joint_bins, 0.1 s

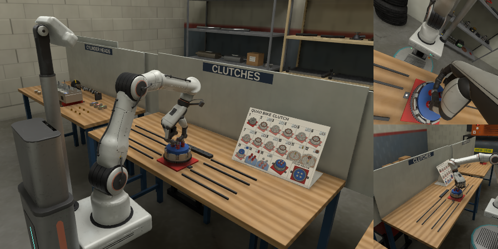R joints -14 18 89 -31 120 163, 511 124 120, 18 -4 -98, -96 19 -18, 0, tips 24 52 154, 29 82 157, 9 64 89, -14 61 80, -31 59 73. Torso joints 389. Base. Camera -379 -932 755, 62 69 -36, 75 -66 2

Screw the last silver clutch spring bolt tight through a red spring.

128 128 128 128 128 128 8 128 127 128 128 129 128 128 128 128 128 128 128 128 128 128 128 128 128 128
